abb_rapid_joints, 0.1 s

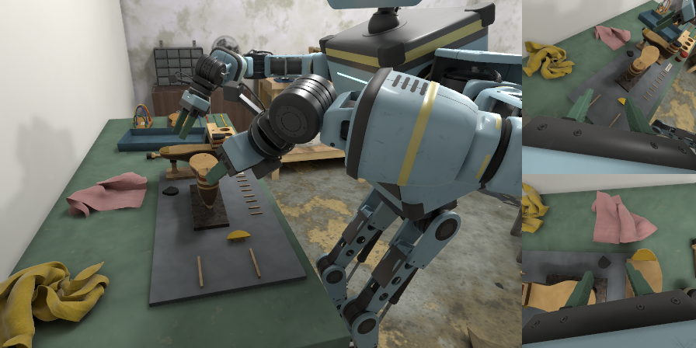R joints 105 48 -81 105 -115 71 45, 590 -205 191, 51 15 -85, 26 -96 -1, 58. L joints 114 72 -88 115 -73 48 -18, 509 243 260, 40 -62 -67, -83 -55 1, 57. Torso joints 450. Base. Camera 574 749 501, -22 -87 -44, -97 24 1
T_ROB_R: MoveAbsJ [104.7,47.7,-81.3,105.5,-114.9,70.7,45.1], vmax, fine, tool0;
T_ROB_R: g_MoveTo 57.7;
T_ROB_L: MoveAbsJ [114.5,71.9,-87.9,114.9,-73.3,48.3,-18.0], vmax, fine, tool0;
T_ROB_L: g_MoveTo 57.1;
Set_torso [450.5];
Set_base [0.0,0.0,0.0];

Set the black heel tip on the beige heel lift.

T_ROB_R: MoveAbsJ [104.1,42.5,-82.4,100.7,-117.5,75.3,53.9], vmax, fine, tool0;
T_ROB_L: MoveAbsJ [114.6,73.3,-87.5,115.0,-73.4,48.7,-17.5], vmax, fine, tool0;
Set_base [-0.1,0.1,0.0];
